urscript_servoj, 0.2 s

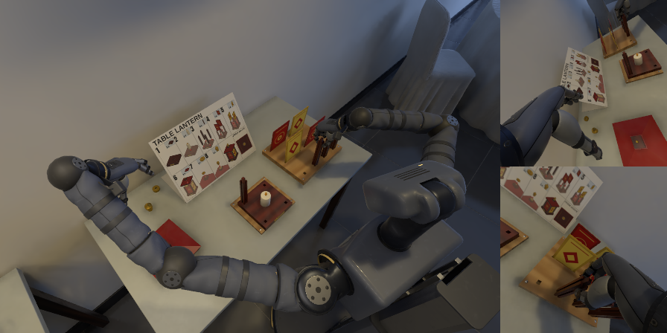R joints 101 62 -86 124 73 -75 51, 495 -207 972, 0 -1 -100, 97 23 0, 6, tips 16 32 124, 16 63 125, 7 44 64, -10 41 57, -21 41 52. L joints 106 54 -53 42 94 -113 -55, 540 490 1146, 0 0 -100, -58 82 0, 96, tips 15 12 123, 21 -106 124, 4 -106 125, -13 -107 122, -28 -104 102. Torso joints 582. Base. Camera 8 435 1795, 52 -32 -79, -53 -85 0
servoj([1.7585, 1.0846, -1.4960, 2.1590, 1.2817, -1.3030, 0.8896]) # right
rq_move(239) # right
set_thumb([0.016, 0.032, 0.124]) # right
set_index([0.016, 0.063, 0.125]) # right
set_middle([0.007, 0.044, 0.064]) # right
set_ring([-0.010, 0.041, 0.057]) # right
set_little([-0.021, 0.041, 0.052]) # right
servoj([1.8535, 0.9344, -0.9172, 0.7381, 1.6374, -1.9747, -0.9516]) # left
rq_move(0) # left
set_thumb([0.015, 0.012, 0.123]) # left
set_index([0.021, -0.106, 0.124]) # left
set_middle([0.004, -0.106, 0.125]) # left
set_ring([-0.013, -0.107, 0.122]) # left
set_little([-0.028, -0.104, 0.102]) # left
set_torso([0.582])
set_base([0.000, 0.000, 0.0000])

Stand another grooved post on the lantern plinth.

servoj([1.7593, 1.0836, -1.4955, 2.1578, 1.2832, -1.3042, 0.8892]) # right
rq_move(255) # right
set_thumb([0.016, 0.038, 0.123]) # right
set_index([0.016, 0.056, 0.123]) # right
set_middle([0.007, 0.045, 0.063]) # right
set_base([0.000, 0.000, -0.0005])
